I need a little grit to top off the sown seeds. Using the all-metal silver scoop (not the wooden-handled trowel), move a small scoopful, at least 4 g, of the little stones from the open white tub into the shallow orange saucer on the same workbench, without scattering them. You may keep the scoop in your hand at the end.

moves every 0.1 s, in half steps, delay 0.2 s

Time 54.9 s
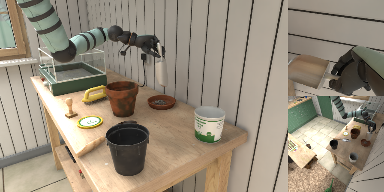C521 R515547509564549441571490569009t515536624i522560625m505559625r488543556l472540551e416532467

hold
hold
hold
hold
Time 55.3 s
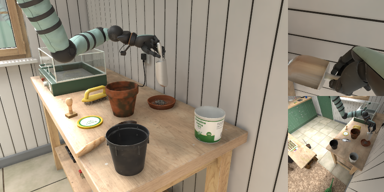C521 R515547509564549441571490569009t515536624i522560625m505559625r488543556l472540551e416532467

hold
hold
hold
hold
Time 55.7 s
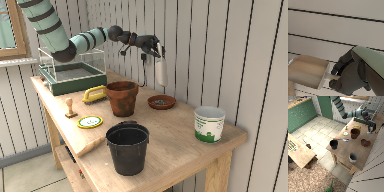C521 R515547509564549441571490569009t515536624i522560625m505559625r488543556l472540551e416532467

hold
hold
